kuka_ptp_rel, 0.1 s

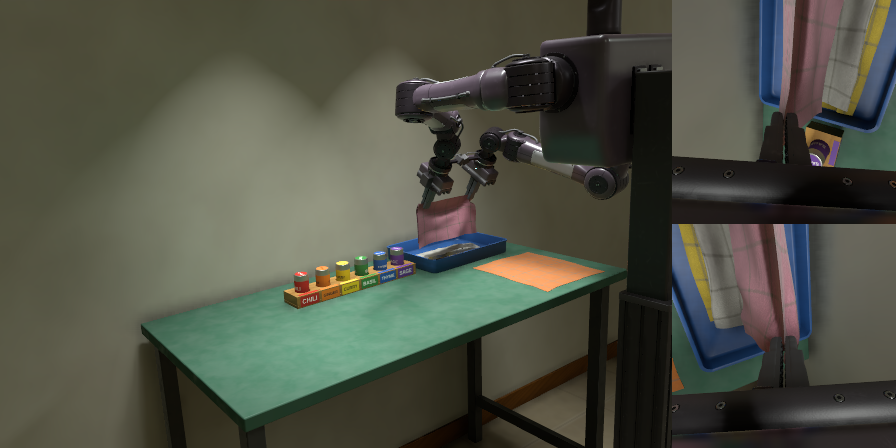R joints 20 4 -9 92 -18 -82 -62, 625 -161 1017, 47 0 -88, 88 0 47, 2. L joints 86 14 -103 75 -61 -26 58, 626 28 1018, 48 0 -88, -88 0 -48, 2. Torso joints 874. Base. Camera -789 1275 1412, 82 -53 -23, -55 -83 -6

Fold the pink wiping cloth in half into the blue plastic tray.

R: PTP_REL {A1 1.89, A2 0.42, A3 -0.77, A4 -2.84, A5 0.75, A6 2.07, A7 0.14}
R: GRIP(0.3)
L: PTP_REL {A1 -0.01, A2 -1.30, A3 -0.82, A4 -3.15, A5 1.81, A6 0.77, A7 -1.62}
L: GRIP(0.0)
SET_torso({t1 -2.0})
